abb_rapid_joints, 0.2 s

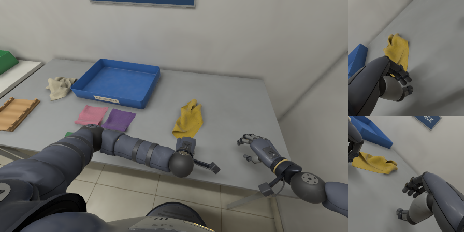R joints 65 81 -113 133 -32 -31 101, 413 -223 106, 37 20 -91, 80 42 42, 40, tips 15 20 124, 21 74 126, 4 74 125, -13 75 122, -28 77 110. L joints 48 21 -94 120 4 -96 91, 390 -7 44, 9 -1 -100, -99 7 -9, 7, tips 15 -36 125, 21 -57 125, 4 -58 126, -13 -58 122, -28 -60 109. Torso joints 788. Base. Head 10 52. Camera 125 13 642, 60 11 -79, 17 -98 0
T_ROB_R: MoveAbsJ [65.4,80.9,-112.7,133.1,-32.1,-31.4,101.0], vmax, fine, tool0;
T_ROB_R: g_MoveTo 39.6;
T_ROB_R: Set_thumb [14.6,19.6,124.2];
T_ROB_R: Set_index [21.1,74.0,125.5];
T_ROB_R: Set_middle [3.6,74.4,125.5];
T_ROB_R: Set_ring [-12.8,74.9,121.6];
T_ROB_R: Set_little [-27.9,76.7,109.6];
T_ROB_L: MoveAbsJ [47.7,21.1,-94.1,119.8,3.7,-95.5,91.5], vmax, fine, tool0;
T_ROB_L: g_MoveTo 6.9;
T_ROB_L: Set_thumb [14.9,-35.5,124.7];
T_ROB_L: Set_index [21.0,-57.4,125.4];
T_ROB_L: Set_middle [3.9,-57.6,125.6];
T_ROB_L: Set_ring [-12.8,-58.1,121.6];
T_ROB_L: Set_little [-27.6,-60.2,109.3];
Set_torso [787.5];
Set_base [0.0,0.0,0.0];
Set_head [10.0,52.1];

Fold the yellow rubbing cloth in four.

T_ROB_R: MoveAbsJ [65.4,80.8,-112.7,133.0,-32.2,-31.4,101.1], vmax, fine, tool0;
T_ROB_R: g_MoveTo 39.9;
T_ROB_R: Set_thumb [14.7,19.3,124.9];
T_ROB_R: Set_index [21.0,73.6,125.5];
T_ROB_R: Set_middle [3.6,74.5,125.4];
T_ROB_R: Set_ring [-12.8,74.1,121.6];
T_ROB_R: Set_little [-27.9,76.9,109.6];
T_ROB_L: MoveAbsJ [50.3,23.0,-90.3,115.7,9.8,-90.2,88.1], vmax, fine, tool0;
T_ROB_L: g_MoveTo 6.4;
T_ROB_L: Set_thumb [14.9,-36.3,124.7];
T_ROB_L: Set_index [21.0,-58.0,125.2];
T_ROB_L: Set_middle [3.9,-57.3,126.2];
T_ROB_L: Set_ring [-12.8,-58.9,121.6];
Set_head [10.1,52.1];
